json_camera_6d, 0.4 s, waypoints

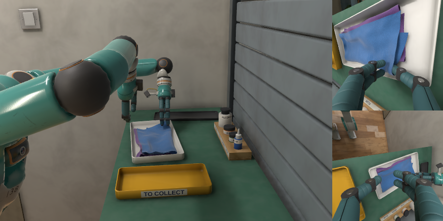R -115 7 980, -3 69 73, 6 -72 69, 26, tips 0 -22 145, 12 21 147, -12 21 147. L -4 46 1262, 2 98 -20, 2 20 98, 10, tips 0 15 145, 12 -12 147, -12 -13 146. Base. Camera 477, -3 -95 -31
{"right": {"position": [-0.115, 0.007, 0.980], "rotation": [-0.998, -0.061, 0.017, 0.056, -0.724, 0.688], "gripper": 0.026, "thumb": [0.000, -0.022, 0.145], "index": [0.012, 0.021, 0.147], "middle": [-0.012, 0.021, 0.147]}, "left": {"position": [-0.004, 0.046, 1.262], "rotation": [-1.000, 0.022, 0.015, 0.019, 0.199, 0.980], "gripper": 0.010, "thumb": [0.000, 0.015, 0.145], "index": [0.012, -0.012, 0.147], "middle": [-0.012, -0.013, 0.146]}, "base": [0.000, 0.000, 0.000]}

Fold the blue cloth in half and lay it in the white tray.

{"right": {"position": [-0.115, 0.007, 0.980], "rotation": [-0.998, -0.061, 0.017, 0.056, -0.724, 0.688], "gripper": 0.026, "thumb": [0.000, -0.022, 0.145], "index": [0.012, 0.021, 0.146], "middle": [-0.012, 0.021, 0.146]}, "left": {"position": [-0.015, 0.047, 1.261], "rotation": [-1.000, 0.022, 0.015, 0.019, 0.199, 0.980], "gripper": 0.014, "thumb": [0.000, 0.016, 0.146], "index": [0.012, -0.015, 0.146], "middle": [-0.012, -0.015, 0.147]}, "base": [0.000, 0.000, 0.000]}
